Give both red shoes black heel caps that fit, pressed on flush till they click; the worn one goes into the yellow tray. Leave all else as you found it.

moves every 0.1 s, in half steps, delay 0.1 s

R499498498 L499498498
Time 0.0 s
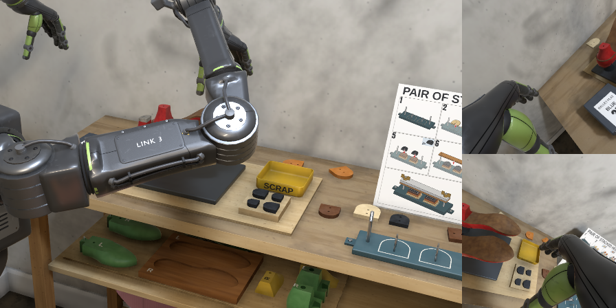C525 R500611574500600500556500583096t515488623i521606624m504606625r487607622l472604602e506603490 L395616637500600501444500417096t515512623i521394624m504394625r487393622l472396602e317609610

B500497505
B501488517
B503477533
B505466547
B506458558
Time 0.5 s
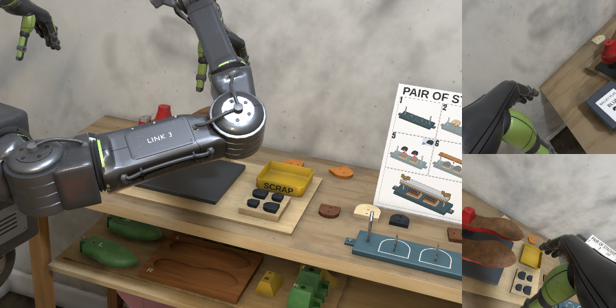C525 R499611579500600500550500587096t515488623i521606624m504606625r487607622l472604602e511603494 L390617635500600500449500414096t515512623i521394624m504394625r487393622l472396602e316609604

B507453566
B507451570
B507453567
B507457561
B506464551
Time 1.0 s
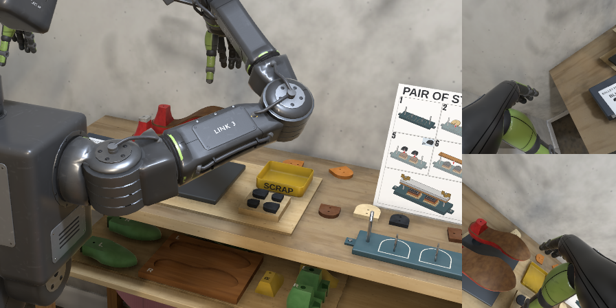C525 R500611596500600500527500596096t515488623i521606624m504606625r487607622l472604602e530603517 L381616623500600501472500404096t515512623i521394624m504394625r487393622l472396602e315609576

B504473538
B502485522
hold
hold
hold
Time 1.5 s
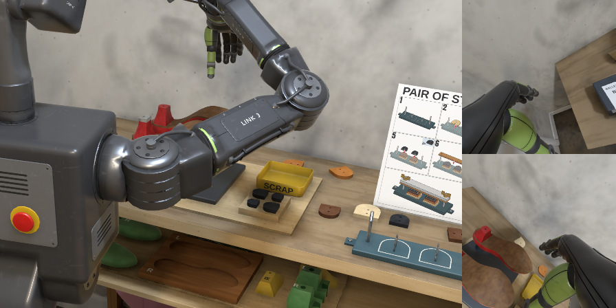C525 R499611603500600500518500598096t515488623i521606624m504606625r487607622l472604602e537603530 L377616619500600500482500402096t515512623i521394624m504394625r487393622l472396602e316609562

hold
hold
hold
hold
hold
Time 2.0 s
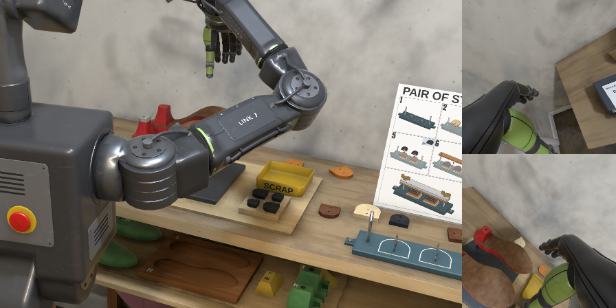C525 R498611603500600500518500598096t515488623i521606624m504606625r487607622l472604602e537603529 L377616619500600500482500402096t515512623i521394624m504394625r487393622l472396602e316609562

hold
Ri499500500m500496500
Ri497500500m500476497r500484501l500495502
Ri496500500m501449480r500456492l502471507
Ri495500500m502445456r502438465l506442491
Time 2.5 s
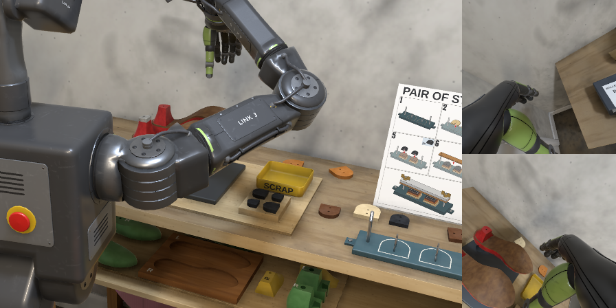C525 R498611603500600500518500598095t515488623i519606624m504591624r487598623l472601604e537603529 L376616619500600500482500402096t515512623i521394624m504394625r487393622l472396602e316609562

Rm502465456r503451448l507441464
Rm501487472r503477457l505466455
Rr501496479l501493467
Rm500499495l500501486
Rr500501496l501500495
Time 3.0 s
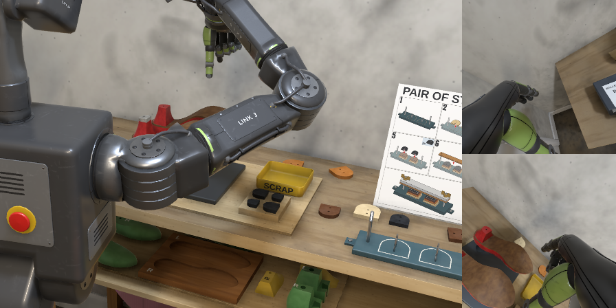C525 R498611603500600500518500598072t515488623i515605624m506544578r490539570l478539563e537603529 L376616619500600500482500402096t515512623i521394624m504394625r487393622l472396602e316609562

Rl500499497
Rr500500498
Rt500502501i500496501r500500499l500500499
R489506499t500512502i500483499
R474516504500502500500t500512501i500483497
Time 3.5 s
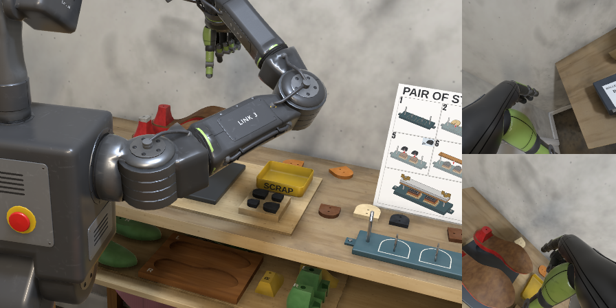C525 R498611603500600500518500598070t515489623i515603624m506544574r490540567l479539559e537603529 L376616619500600500482500402096t515512623i521394624m504394625r487393622l472396602e316609562

R454526509500506500500t500513501i500486493
R441534513500508500500t500508500i501487484
R431542514500510500500i501490487
R421550516500512500500t500500497i500497492
R419552516500512500500t500504493i500499497
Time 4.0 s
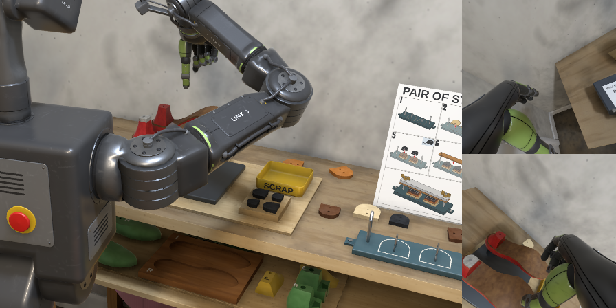C525 R483621607500600500524500597041t515504625i516577609m506544574r490540566l479539559e532604536 L376616619500600500482500402096t515512623i521394624m504394625r487393622l472396602e316609562

R417552517500512500500t501510486i500499499
R423548515502512499500t500512484
R430544512502510499500t500508492i500498499
R444534510500508500500t499507503i501491498m500500498r500500498l500500499
R456528508t500499500i500500501m500499500r500500499l500500501
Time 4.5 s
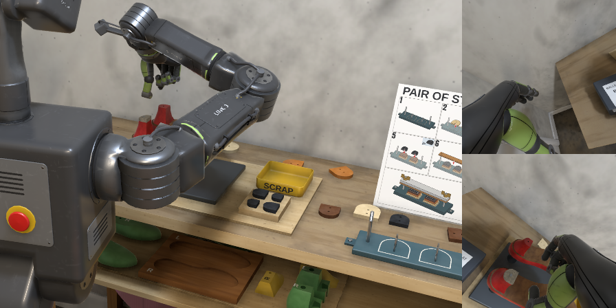C525 R462635611500600500534500594028t516516610i516576607m506544574r490540566l479539559e518607548 L376616619500600500482500402096t515512623i521394624m504394625r487393622l472396602e316609562

R476516504t500503498i501496500m500499499l500500499
Rt500498494i499505501m500500501l500500501
R501498497t500500496r500500501
hold
hold
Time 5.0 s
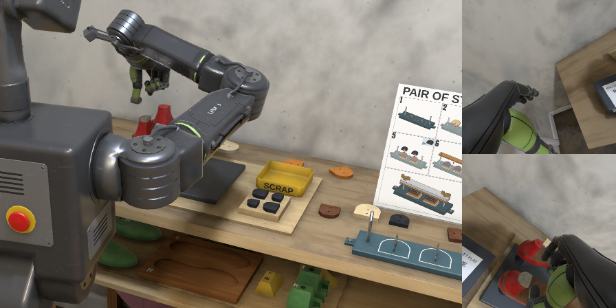C525 R458638612500600500536500593027t516518607i516576608m506544574r490540566l479539560e514609551 L376616619500600500482500402096t515512623i521394624m504394625r487393622l472396602e316609562

hold
R501496497
hold
R503496495
R503496495500502500500
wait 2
R501512497t500502500i500499500
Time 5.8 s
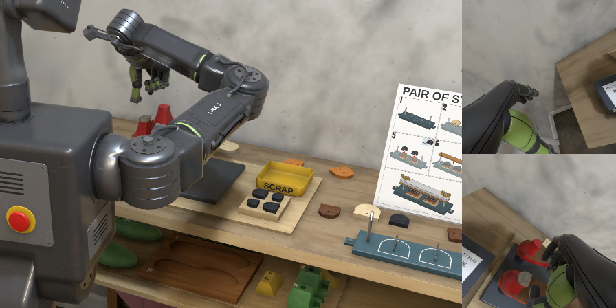C525 R458637612500600500536500593027t516518607i516576608m506544574r490540566l479539560e513608551 L376616619500600500482500402096t515512623i521394624m504394625r487393622l472396602e316609562

R503526497t501504499i501497499m500500499r500500499l500500499
R505536496t501504500i501496500m500499500r499500500
R503538495t500503499i500497499m500500499r500500499
R503536495t500501500i500498501m500500501r500500501
R503530497t500501499i500497499m500500499r500500499
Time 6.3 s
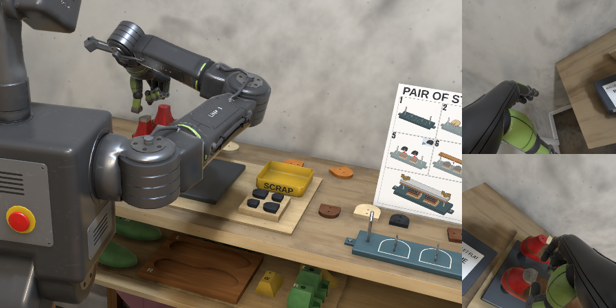C525 R458645612500600500536500593021t516521606i517573607m506543574r490540566l478539559e515612551 L376616619500600500482500402096t515512623i521394624m504394625r487393622l472396602e316609562

R501522497t501500500i500500501m500500501r500500501l501500501
R501514497
Rt500499501
hold
Rt500505500i500495500
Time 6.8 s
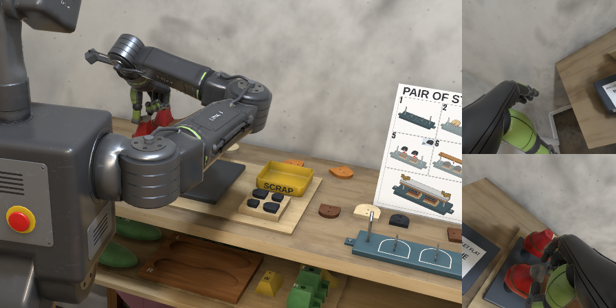C525 R458650611500600500536500593021t517522606i517572608m506544575r490540567l479539560e515615550 L376616619500600500482500402096t515512623i521394624m504394625r487393622l472396602e316609562

hold
Ri501495500
Ri501495500
Ri500495500
Rt500501500i500495500
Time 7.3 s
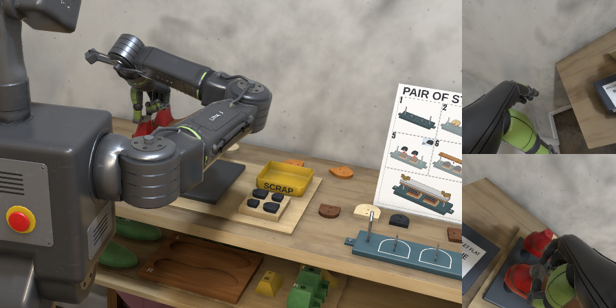C525 R458650611500600500536500593013t517527606i518567608m506544575r490540567l479539560e515615550 L376616619500600500482500402096t515512623i521394624m504394625r487393622l472396602e316609562

Rt501503500i500499499
Rt500499500i500499499r500500499
Rt500503499i501495498m500500498r500500498l500500499
Rt501507497i502491496m500500497r500500497l500500497
R501500497t501510496i502489495m500500497r500500497
Rm500500497r500500497l501500497
Rt501510496i502489495m500500497r500500497l501501497
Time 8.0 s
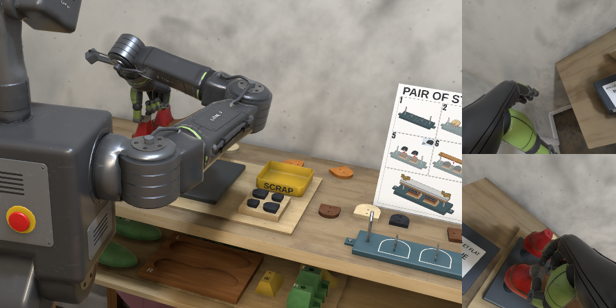C525 R458650611500600500536500593010t517528606i518564608m506544572r490540564l479539557e515615550 L376616619500600500482500402096t515512623i521394624m504394625r487393622l472396602e316609562

Rm500500497r500500497
Rm500500497r500500497l500500498
R501500497502502499500m500500497r500500497l500500498
R501500497502514499500
R499498498500530500500m500500497r500501498l500501498
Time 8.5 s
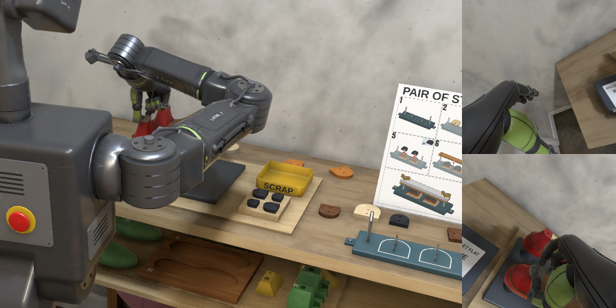C525 R458650611500600500538500592010t518529606i519564608m506544567r490540559l479540554e515615550 L376616619500600500482500402096t515512623i521394624m504394625r487393622l472396602e316609562

R499496498500536500500
R501492496500534500500e476474510
R501480497500522500500m500501498r499501499l500501499e486458502
R502468499e491454499
R506456498e497446492
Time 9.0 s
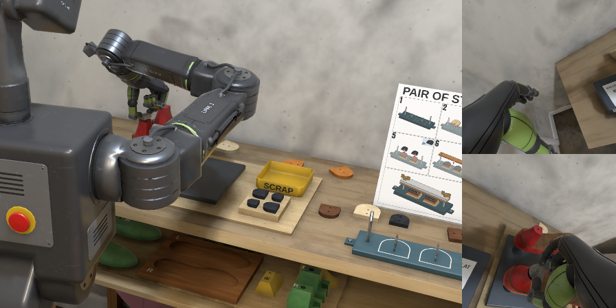C525 R458648611500600500560500580010t518529607i519564608m506544564r490541557l478541552e510610553 L376617619500600500482500402096t515512623i521394624m504394625r487393622l472396602e316610562

R516448497r500501499e504450488
R542454499501498502500e527470479
R571466498501496502500
R594482498500494500500
R602494498500490500500
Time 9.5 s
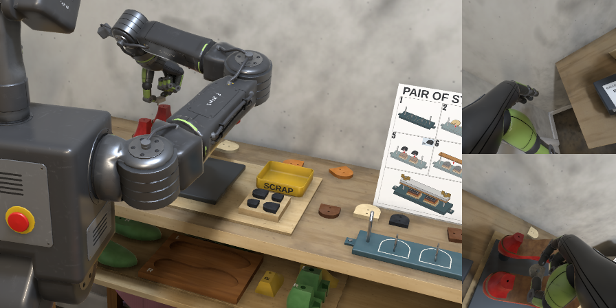C525 R469637611500600500559500581010t518529607i519564608m506545563r490542556l478541551e515600548 L376617619500600500482500402096t515512623i521394624m504394625r487393622l472396602e316609562

R607500498500488500500
R606498496500488500500
R607498498500486500500
R607498498502486499500
R609498498502486499500e546524449
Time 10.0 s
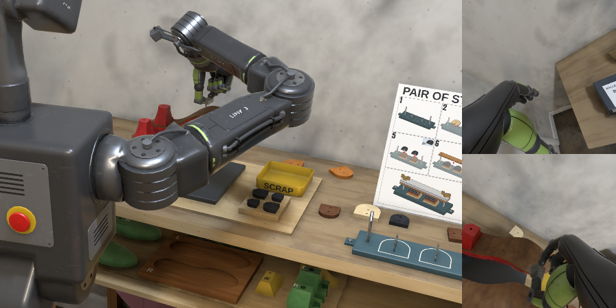C525 R498637612500600500549500587010t518529607i519564608m506545563r490542556l478541551e534603534 L376616619500600500482500402096t515512623i521394624m504394625r487393622l472396602e316609562

R606498496500486500500
R606500496500488500500
R604502497500490500500
R602514498500492500500
R596530498500492500500
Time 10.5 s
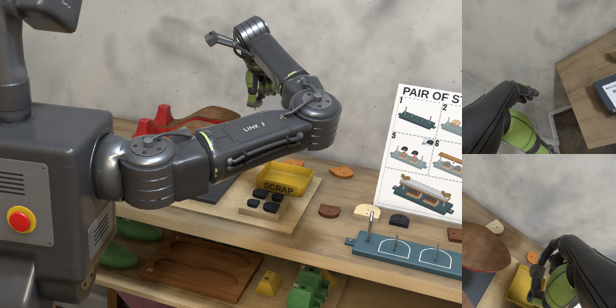C525 R527638612500600500539500592010t518529607i519564608m506545563r490542556l478541551e544608520 L377616619500600500482500402096t515512623i521394624m504394625r487393622l472396602e316609562

R578556495
R555580494
R534592495502500499500
R520594496
R509586495
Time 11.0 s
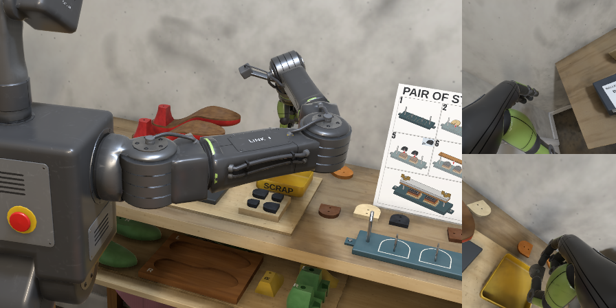C525 R544658611500600500536500593010t518529607i519564608m506545563r490542556l478541551e548616513 L377616619500600500482500402096t515512623i521394624m504394625r487393622l472396602e316609562

R507572496
R507560496
R505544496
R501524497
hold
